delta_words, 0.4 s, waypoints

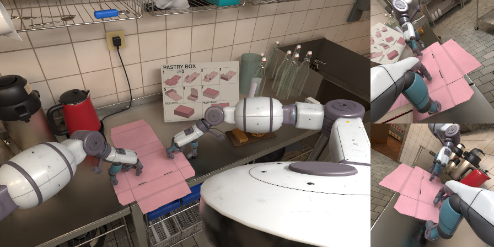R 2 786 698, -16 99 -4, -96 -16 -23, 36, tips 23 19 141, 23 97 143, 8 54 93. L -213 774 575, -7 100 -3, -84 -7 -53, 48, tips 21 -11 153, 21 -105 155, 8 -54 93. Base. Camera 1700, 2 64 76, 100 -3 0

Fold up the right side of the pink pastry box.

R left 10 down 4 near 4 tipaway 0 open 1t500499501i500500500m500500501 L down 10 tipnear 1 tipleft 1 open 5t501501500i500489499m500500500 B500500500
